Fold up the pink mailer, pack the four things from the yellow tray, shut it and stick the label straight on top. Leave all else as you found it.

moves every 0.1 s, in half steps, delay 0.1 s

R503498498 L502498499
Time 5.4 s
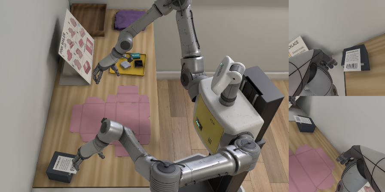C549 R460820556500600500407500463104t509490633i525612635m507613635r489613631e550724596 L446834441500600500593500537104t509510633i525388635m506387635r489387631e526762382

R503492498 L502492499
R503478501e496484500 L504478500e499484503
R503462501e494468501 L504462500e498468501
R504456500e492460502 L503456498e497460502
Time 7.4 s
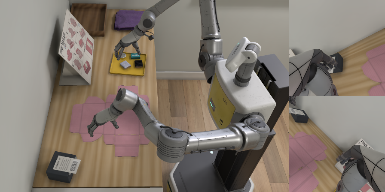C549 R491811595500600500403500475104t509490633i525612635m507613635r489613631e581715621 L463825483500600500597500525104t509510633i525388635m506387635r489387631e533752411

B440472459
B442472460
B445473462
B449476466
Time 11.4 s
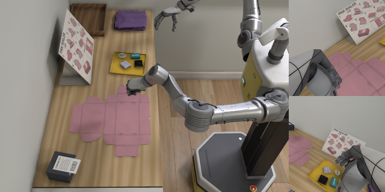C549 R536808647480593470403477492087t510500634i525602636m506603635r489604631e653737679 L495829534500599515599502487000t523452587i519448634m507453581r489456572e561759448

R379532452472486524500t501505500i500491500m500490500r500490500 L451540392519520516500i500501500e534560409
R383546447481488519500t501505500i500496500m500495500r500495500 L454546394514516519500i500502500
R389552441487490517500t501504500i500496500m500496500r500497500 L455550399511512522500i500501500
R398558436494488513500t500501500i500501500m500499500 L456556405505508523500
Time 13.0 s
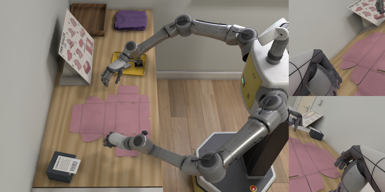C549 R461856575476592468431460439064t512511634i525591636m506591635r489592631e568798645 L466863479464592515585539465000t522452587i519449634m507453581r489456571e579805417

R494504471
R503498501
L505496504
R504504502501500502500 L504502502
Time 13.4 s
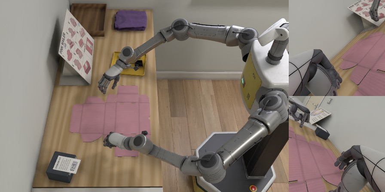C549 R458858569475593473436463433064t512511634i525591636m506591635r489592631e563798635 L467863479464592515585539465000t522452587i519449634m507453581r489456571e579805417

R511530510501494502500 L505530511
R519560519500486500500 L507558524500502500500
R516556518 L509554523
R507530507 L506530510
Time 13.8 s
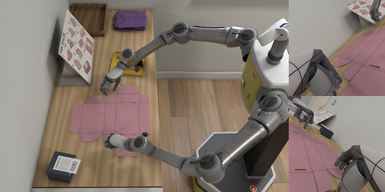C549 R461867572476593472440463429064t512511634i525591636m506591635r489592631e564804634 L467871482464592516585539464000t522452587i519449634m507453581r489456571e580811420

R504508502 L503510501
R507504500 L504506500i499499500
R522504498500494500500 L519504500
R541502498500486500500 L536504501e515500482
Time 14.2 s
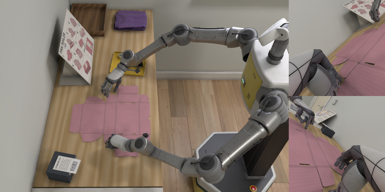C549 R462868572476593472440463429062t512513634i525591636m506591635r489592631e564807634 L468873483464592516584540464000t522452587i518448635m507453581r489456571e580815421

R557502498500488500500t499496500 L549504500e522502475
R563502499t499495500 L558504500
R564502501t499494500 L561504500i500499500
R564502501t499494500 L557504501
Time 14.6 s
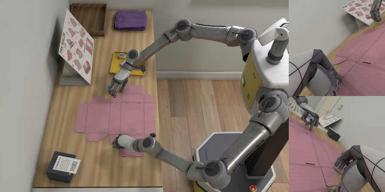C549 R473869572477593471445463425062t513513634i525591636m506591635r489592631e569805643 L479873483463592516584540464000t522452587i518448635m507453581r489456571e586816415

R563502499t499494500 L554504500i500501500
R561502500t499493500 L556504499
R561502500 L557504501i499500500
R560502499t499493500 L554504500i500503499
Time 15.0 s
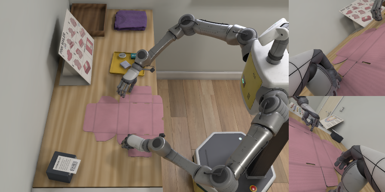C549 R486868572477593471445463425063t512512634i525591636m506591635r489592631e575803653 L490873483463592516584540464000t522452587i518445636m507453581r489456571e593817409

R556504499 L551504499i500504499
R551504499 L548504499i501505498
R547504500t499494500 L542504500i501506498
R539504499 L535504500i501505498e512496488
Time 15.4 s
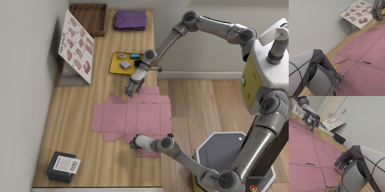C549 R497868572477593471445463425064t512511634i525591636m506591635r489592631e581802660 L500873483463592516584540464000t522452587i518447635m507453581r489456571e600819404

R523504500 L522504501e503494493
R512504500 Li500501500e500500500
Li500501500
hold
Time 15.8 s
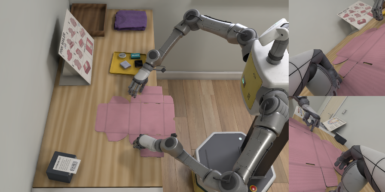C549 R500868572478593471445463425064t512511634i525591636m506591635r489592631e583801662 L503873483463592516584540464000t522453587i519450634m507453581r489456571e602818403

R502502499497502499500 L504502500
R493486507487512494500 L516484514500500500500
R483468515473524486500 L530464531501500502500
R477468523460536480500t500501500 L551466549501500506500i500501500
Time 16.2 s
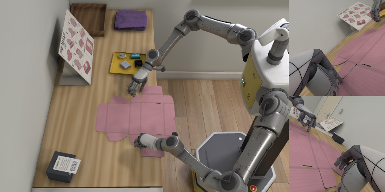C549 R499866573479592466439461431069t511506634i525591636m506591635r489592631e584802663 L505871485463592516584540464000t522452587i519450634m507453581r489456571e602818402

R476482529450546476500t501504500 L570484561501500506500i500499500e510530508
R472492531447552474500t501505500 L578498567503500505500e511542514
R470494528448554473500 L578500567504500507500e512548520
R470492520447552471500 L578502567502500508500e513554525
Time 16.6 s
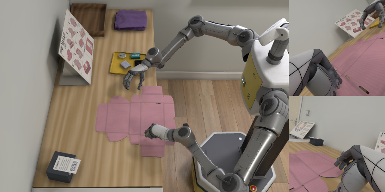C549 R493862578480579442414457472065t512510634i525591636m506591635r489592631e592814665 L520868498459590517583544465000t522453587i519451634m507453581r489456571e604823403

R472490515447548467500 L577502565502500508500e512558530
R475490508448544461500 L578502567504500507500e511558533
R479492501448538457500 L577502565504500507500
R483496492446532451500 L574504563503500505500
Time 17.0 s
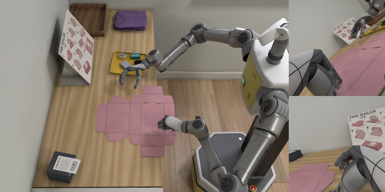C549 R487859580475558422403481516065t512510634i525591636m506591635r489592631e597826663 L536868513454587520580550467000t522453587i519451634m507453581r489456571e607835409

R487498487447526448500 L567508560503500505500
R489500486449522447500 L541514545e504540537
R488502488451520446500 L517522527
R487500489451518446500 L505522511
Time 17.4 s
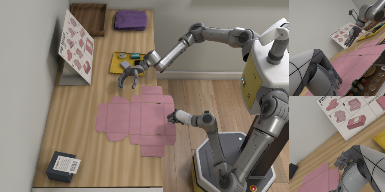C549 R484859577477532408410530533065t512510634i525591636m506591635r489592631e594824661 L548870524451585521578553468000t522453587i519451634m507453581r489456571e610847419

R488500491452518448500 L503518505500502500500
R492498495470512467500 L503516501
R497498499490504487500 L502516499
L502516499
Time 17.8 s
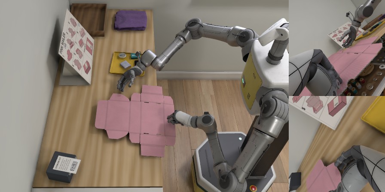C549 R481858576474512404428564527065t512510634i525591636m506591635r489592631e588816660 L548875525451585521578553467000t522453587i519451634m507453581r489456571e611850420

R502498496 L502516499i499497501
R500500477e491512485 L502510499
R495502454e485524472 Li499496501
R491502442e482532462 Li499496501
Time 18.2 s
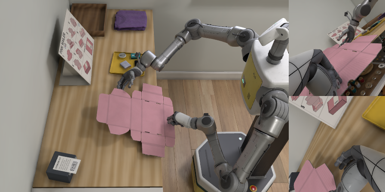C549 R480859573475512404428564527065t512510634i525591636m506591635r489592631e587816659 L548877526451585521578553467000t522453587i519450634m507453581r489456571e613851421

R492502444e481532460
R496500463e489520474 Li499495501
Re495508489
hold
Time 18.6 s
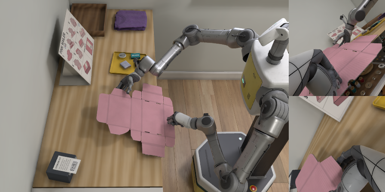C549 R478859563475512404428564527065t512510634i525591636m506591635r489592631e584822653 L548877525451585521578553467000t522453587i519450634m507453581r489456571e613851421

Li499494502
R502498499
hold
R503496498
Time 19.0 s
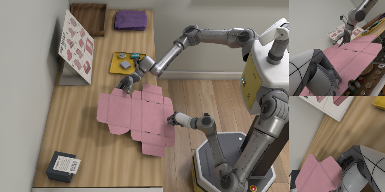C549 R479859563474512404428564527065t512510634i525591636m506591635r489592631e584823652 L548877525451585521578553467000t522452587i518446635m507453581r489456571e613851421

Li500499500
Li500500499
Li500499500
Li501505498
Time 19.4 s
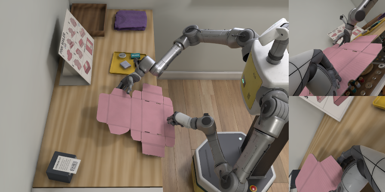C549 R479859563474512404428564527065t512510634i525591636m506591635r489592631e584823652 L548877525451585521578553467000t522452587i518444635m507453581r489456571e613851421

Li500502500
L503496501i500503500
L504490500500498500500
L498478501
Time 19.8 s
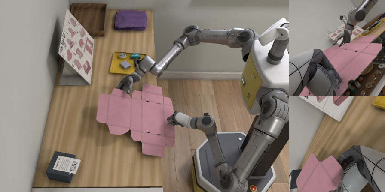C549 R479859563474512404428564527065t512510634i525591636m506591635r489592631e584823653 L548877525451585521578553467000t522452587i518447635m507453581r489456571e613851421

L484462505i500501500e467484504
L461456510e450474510
L432464516e443474521
L416478520e442476528
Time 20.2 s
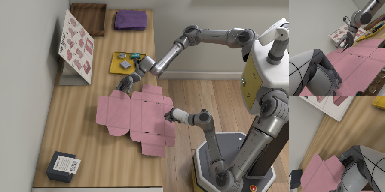C549 R479859563474512404428564527065t512510634i525591636m506591635r489592631e584823653 L542870527451585521578553468000t522452587i519449634m507453581r489456571e607848422

L421490520e451482527
L437502512e467488523
L461514505e485498514
R503496498 L479520501e499506510
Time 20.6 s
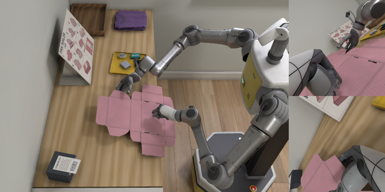C549 R479859563474512404428564527065t512510634i525591636m506591635r489592631e584823653 L526869531451585520579553468000t522452587i519449634m507453581r489456571e597844427

L495524499e506510506
L501524497
L501530497
R506490499502498503500i501498500 L499530498
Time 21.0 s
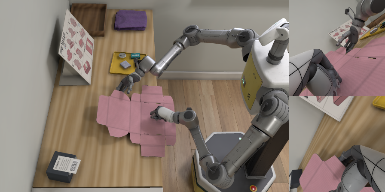C549 R479859563474512404428564527065t512510634i524593636m506591635r489592631e584823653 L524873531451584521578554468000t522452587i518447635m507453581r489456571e597845428

R518474496506496510500
R535458495508494516500
R549448496510492524500i500495500
R562446498512492530500 Li501503499
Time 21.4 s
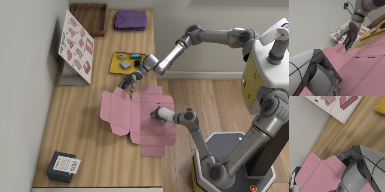C549 R484853563476515404422556528066t512511634i526595635m506591635r489592631e587824655 L525873531450584522577554468000t522452587i518446635m507453581r489456571e598846428

R572452498514490534500i499493500e554524530
R575460501515488536500e555522529 Li501504499
R577470500519486540500i499494500m500499500e558526526
R578482502523486542500i500495500e558526523
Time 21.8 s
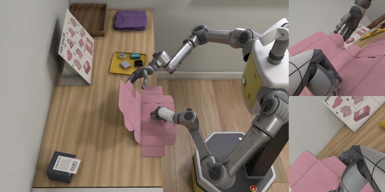C549 R500843563478521405409530527065t512511634i525592635m506592635r489592631e598829662 L525873531450584522577555468000t522452587i519447635m507453581r489456571e598846428

R578490502525484541500i500495500e560524522 Li500504498
R581500502527482540500e561520524
R585508505526482538500i500497500e564514524
R585518505525480534500i500498500r500499500e565512521 Li500502500
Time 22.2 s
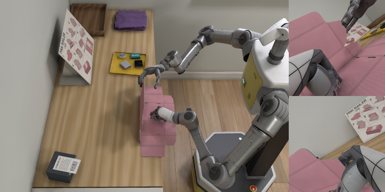C549 R517842564480534408402496519063t512511634i525589635m506591635r489593631e611834667 L524873531450584522578554468000t522452587i519448634m507453581r489456571e598846428

R581528507524478532500i500499500e565512519
R564528505520482525500i500500499r500498500e551508514
R532516502510492513500i500502500e525504506 Li501505498
Ri500503500r500497500e505500501 Li501505498
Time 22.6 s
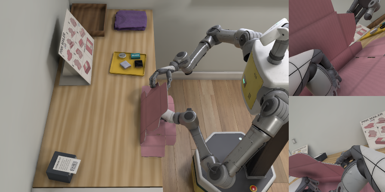C549 R533847566483545413404473504063t512511634i525587635m506591635r489593631e625836671 L525873531450584522577554468000t522452587i518446635m507453581r489456571e598846428

R499502498500498500500
Ri500502500r500497500 L499526498i501506498
Rr500497500
hold
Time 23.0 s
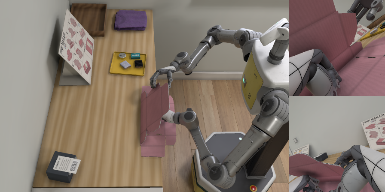C549 R533848566483546413404472503064t512511634i525591635m506591635r489593631e626836671 L525873531450584522577555468000t522452587i518446635m507453581r489456571e598846428

R483494499499502498500r500496500
R452484499497504499500 Li501507498
R426480498496506500500
R417486502496508500500 Li501508497
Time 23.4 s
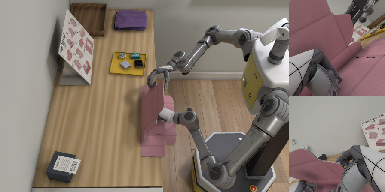C549 R526845565482544412404472506064t512511634i525591635m506591635r489590631e622836670 L525873531450584522577555468000t522452587i518446635m507453581r489456571e598846428

R417494511498510501500r500499500
R421504525499508503500r500501500 Li501506498
R439504542502504511500r500502500 Li501506498
R470492558509502523500i500499500r500502500
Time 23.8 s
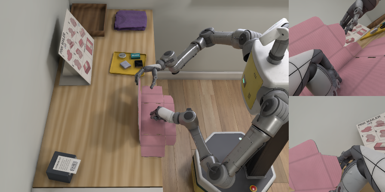C549 R509845569477543412405470511064t512511634i525592635m506591635r489590631e612836665 L524873531450584521578554468000t522452587i519448635m507453581r489456571e598846429

R507482561515498533500 L499526498496506498500
R543482547519492540500r500501500 L499524498495520499500
R569492517523488542500 L498524497493532497500
R586508487523486542500 L498524497493536497500
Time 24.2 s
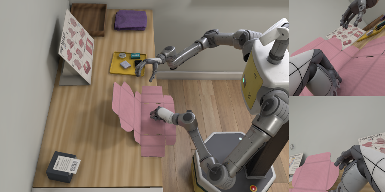C549 R512842580469546417416446502064t512511634i525591635m506591635r489591631e620840666 L524873531452584525573554459000t522452587i518448635m507453581r489456571e598844426

R595520468522486540500 L498524497493536497500e482456474
R598526461522484540500 L498524497493536497500
R598528461522484540500 L498524497493536497500i501508497
R598528461521484541500e580550463 L499524498491536496500
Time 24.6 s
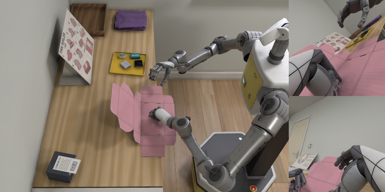C549 R532846575462550422436425482064t512511634i525591635m506591635r489592631e637850663 L524873530459585534560553439000t522452587i518447635m507453581r489456571e594834419

R598530461519484540500e580546458 L497524499491538496500
R597536460521484539500e578538459 L498526501493538497500i502510497
R585546455516486535500 L500526500492536498500
R567560448508488528500 L501526502492536498500i502510496
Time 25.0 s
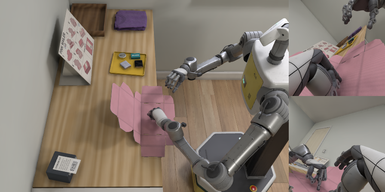C549 R553853566455550426464414464064t512511634i525591635m506591635r489592631e655859655 L523873530470586540541550423000t522452587i518446635m507453581r489456571e589824417

R542568442499492522500 L501524502492536498500i502509497
R516570438492496514500 L503526501492536498500i501508497
R493556443493498507500 L503526501492538498500
R476526454 L503526501492538498500
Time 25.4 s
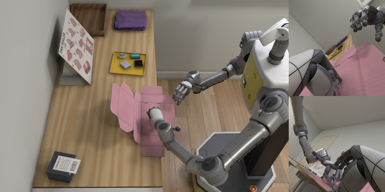C549 R559867554451542424478409465064t512511634i525591635m506591635r489592631e665870636 L523873531480588544519547414000t522452587i518447635m507453581r489456571e582816419

R468502466499500498500 L503526501492536498500
R467488473499500498500 L505526501490536499500
R474472481 L505526501490538499500
R484458489502500499500 L505526501490538499500
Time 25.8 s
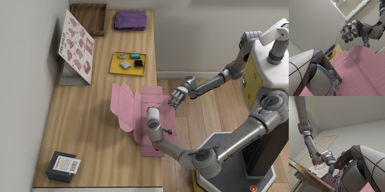C549 R553868546451541423478409466065t512510634i525591635m506591635r489592631e658874629 L522873531492590544494544410000t522452587i518447635m507453581r489456571e575809425

R486452497503500498500 L507526500493530500500i501508497
R478450499505500497500 L509526499495516499500
R468454498508500498500t501506500
R460462499508500498500t501508500 L510526497496502500500
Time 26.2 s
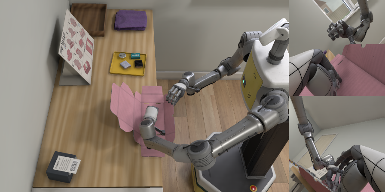C549 R549858545452544424476410463070t511505634i525591635m506591635r489592631e650871636 L522872531500590543479542412000t522452587i518448634m507453581r489456571e570806432

R452472499508500498500t502510500
R447482497508500498500
R445494498508500498500t502510501e435480509
R445504498508500498500
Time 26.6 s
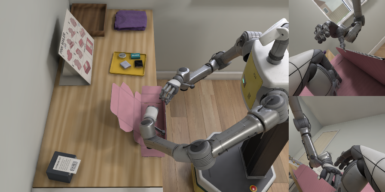C549 R539854545454550427473413458068t511507634i525591635m506591635r489592631e636866643 L522872531500591542479541411000t522452587i518448634m507453581r489456571e570806432

R454508498506500499500t502510500 Li501507497
R476506498t501506500
R509500504503498501500t500502500
R551488514505496501500t500501500
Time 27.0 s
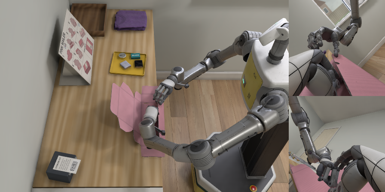C549 R532855545455553428471415455059t513516634i525591635m506591635r489592631e627863644 L522872531500591542479541411000t522452587i518448634m507453581r489456571e570806432

R577488526508490502500t500498500 Li501506498
R584498538514482501500t499495500
R572506545518476503500t499494500 Li501505498
R552508548518472503500t499495500
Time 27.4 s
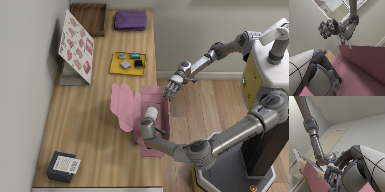C549 R548854551461559429477419446060t513515634i525591635m506591635r489592631e633856656 L522872531499591542479541411000t522452587i518447635m507453581r489456571e570806432

R535506546518470503500
R524506546518470503500e481448542 Li501505498
R516506546518470503500t500499500e476450533 Li501504498
R515506547518470503500e472450531
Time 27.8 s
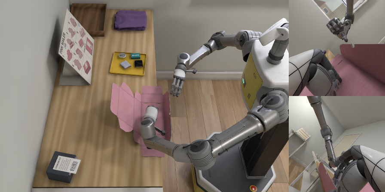C549 R556855562474567431492427432063t512511634i525591635m506591635r489592631e633844668 L522872531500591542479541411000t522452587i518447635m507453581r489456571e570806432

R513506548518470503500e473450528 Li501503499
R513506548518470503500e472452524
R512504539515476502500
R506502522509488499500 Li500502499
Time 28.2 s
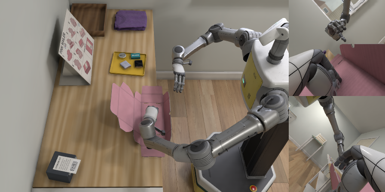C549 R559857572486575435510436424064t512511634i525591635m506591635r489592631e628834674 L522872531500591542479541411000t522452587i518447635m507453581r489456571e570806432

hold
Li500502499
R501500497 Li500501499
hold
Li500501500
hold
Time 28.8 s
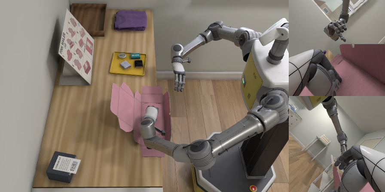C549 R559857574488577437512438422064t512511634i525591635m506591635r489592631e627831675 L522873531500591542479541411000t522452587i518447635m507453581r489456571e570806432

Li500500499
Li501503499
hold
Li501503498
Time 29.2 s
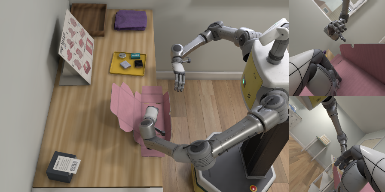C549 R559857574488577437512438422064t512511634i525591635m506591635r489592631e627831675 L522873531500591542479541411000t522452587i518446635m507453581r489456571e570806432

L510526501
Rt501509501i500509499m500504501r500501500
Rt506536500i501526495m500517501r499510500
Rt512564489i503546484m499543497r498529497 Li500501499
Rt516580470i503552473m499561482r495548486
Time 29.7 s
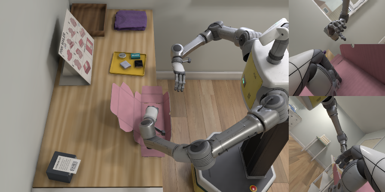C549 R559857574488577437512438422058t515530636i526608633m506602637r488597632e627831675 L522873531500591542479541411000t522452587i518447635m507453581r489456571e570806432

Rt514564464m498549479r493550477
Rt508535475m499526484r494535478 Li500500499
Rt503511489i501506493m499507494r497515488
Rt500499500i497494506m500495504
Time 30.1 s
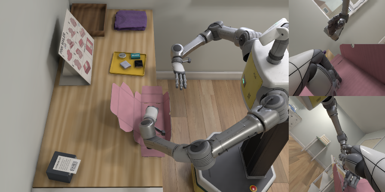C549 R559857574488577437512438422036t530603603i528652608m505658617r481653609e627831675 L522873531500591542479541411000t522452587i518447635m507453581r489456571e570806432

Rt498488502i491464526m499461518r501479515
Rt495471497i489427532m500409504r504430520 Li500499500
Rt493451486i493415521m502400466r507397487
Rt494455484i499433504m503431447r507414451
